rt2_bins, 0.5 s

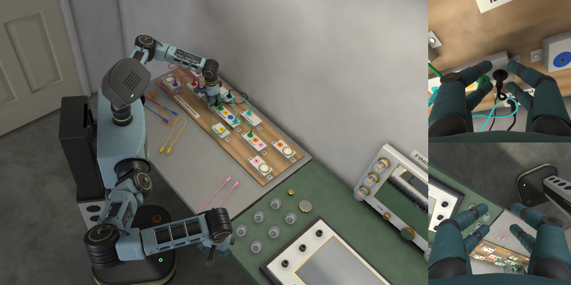R 310 -439 303, 5 12 -99, -92 40 0, 31, tips 19 -24 131, 19 24 131, -19 24 131, -19 -24 131. L 463 408 67, 13 2 -99, -21 98 0, 20, tips 19 18 131, 19 -18 131, -19 -18 131, -19 19 131. Base. Camera 137 -934 1500, 16 60 -79, 98 -17 7

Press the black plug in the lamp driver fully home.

0 128 128 128 128 128 128 183 128 128 128 128 128 128 128 128 128 128 128 128 128 128 126 128 128 128 206 128 128 128 128 128 128 128 127 128 128 127 127 128 128 128
